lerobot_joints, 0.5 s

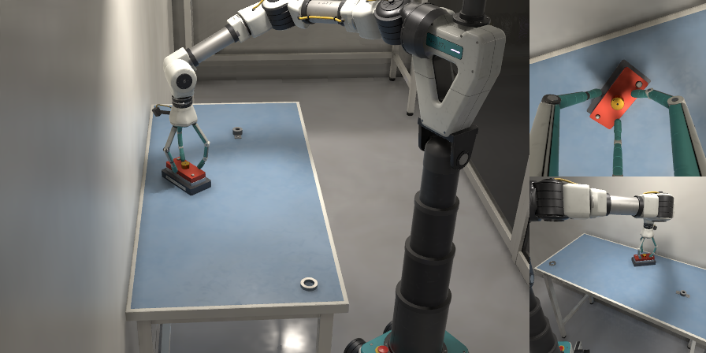R joints 62 76 -89 64 -85 65 -28, 452 -617 912, -1 0 -100, -97 -25 1, 67, tips 0 -42 199, 31 18 200, -37 21 199. Torso joints 527. Base. Camera 1415 1201 2113, -49 -70 -52, -83 56 1
{"j1.pos": 62.5, "j2.pos": 75.9, "j3.pos": -88.7, "j4.pos": 63.6, "j5.pos": -84.8, "j6.pos": 64.5, "j7.pos": -27.7, "grip.pos": 39, "thumb_x.pos": 0.0, "thumb_y.pos": -41.8, "thumb_z.pos": 199.0, "index_x.pos": 31.4, "index_y.pos": 17.9, "index_z.pos": 199.5, "middle_x.pos": -36.5, "middle_y.pos": 21.1, "middle_z.pos": 199.0, "t1.pos": 527.1, "forward.pos": 0.0, "left.pos": 0.0, "turn_left.pos": 0.0}

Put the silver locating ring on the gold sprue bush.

{"j1.pos": 62.9, "j2.pos": 76.2, "j3.pos": -88.5, "j4.pos": 64.1, "j5.pos": -85.0, "j6.pos": 65.0, "j7.pos": -27.4, "grip.pos": 34, "thumb_x.pos": 0.0, "thumb_y.pos": -36.9, "thumb_z.pos": 198.9, "index_x.pos": 31.8, "index_y.pos": 18.0, "index_z.pos": 199.5, "middle_x.pos": -31.5, "middle_y.pos": 18.1, "middle_z.pos": 199.0, "t1.pos": 527.1, "forward.pos": 0.0, "left.pos": -0.1, "turn_left.pos": 0.0}
